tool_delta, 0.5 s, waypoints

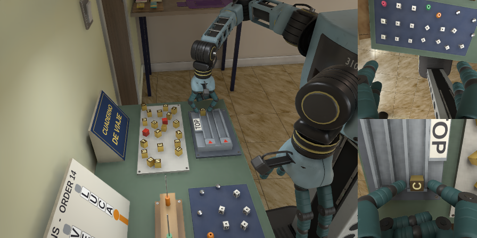R 73 583 818, 0 100 1, -100 0 -7, 31, tips 19 -24 130, 19 23 130, -19 -19 81, -19 12 105. L 191 413 285, 0 100 0, -21 0 98, 112, tips 19 66 131, 19 -66 131, -19 -66 131, -19 66 131. Base. Camera 1504, -2 62 79, 100 3 0

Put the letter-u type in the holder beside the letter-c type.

R500500497500500501492t500505501i500497501m500498504r500508490 L500500500 B500500500
